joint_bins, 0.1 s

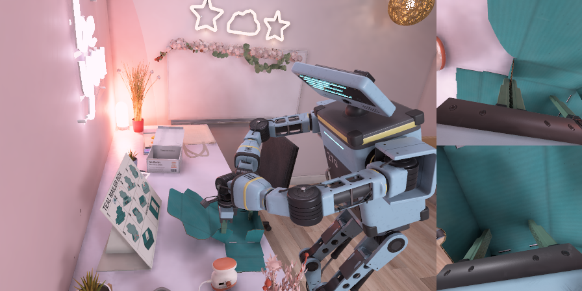R joints 99 16 -106 85 78 -69 -16, 482 -51 15, 0 0 -100, 100 -1 0, 79. L joints 100 17 -94 70 80 -78 54, 574 99 73, 2 1 -100, -1 -100 -1, 3. Torso joints 443. Base. Camera 706 1016 839, -9 -91 -40, -100 8 5

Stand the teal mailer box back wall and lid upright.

128 128 128 128 128 128 128 184 126 132 127 138 125 128 134 7 128 128 128 128
